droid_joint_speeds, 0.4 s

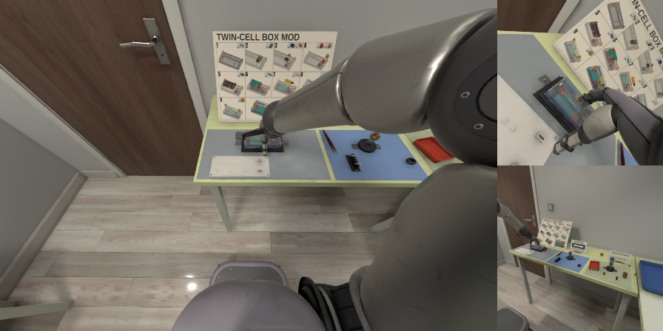R joints 159 -1 18 115 -62 -16 71, 503 -46 55, 0 0 -100, 100 1 0, 78, tips 13 -6 105, 20 85 105, 5 84 106, -8 34 55. Torso joints 596. Base. Camera 123 0 456, 58 1 -82, 1 -100 0

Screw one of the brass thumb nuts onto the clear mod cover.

[0.02, 0.11, 0.04, -0.01, -0.02, -0.09, -0.05, 0.02, 0.000, 0.000, 0.000, 0.000, 0.000, 0.000, -0.002, 0.003, 0.000, 0.000, 0.000, 0.000, 0.000, 0.000, 0.000, 0.000]
